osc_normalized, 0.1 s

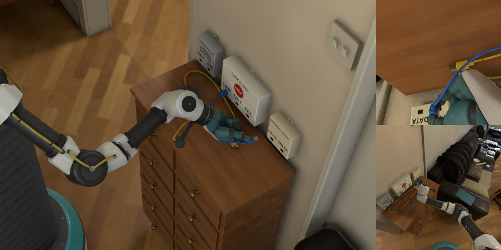R 475 -684 85, 34 -94 -8, 34 20 -92, 2, tips 15 34 124, 16 57 126, 7 45 62, -10 43 56, -22 42 51. Base. Camera -473 -1175 1511, 49 36 -79, 62 -79 2

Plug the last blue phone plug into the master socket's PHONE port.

[0.021, -0.006, -0.033, -0.046, 0.097, 0.087, 1.00, 0.000, 0.000, 0.000, 0.000, 0.000, 0.000, 0.000, 0.000, 0.000, 0.000, 0.000, 0.000, 0.000, 0.000, 0.000, 0.000, 0.000, 0.000]
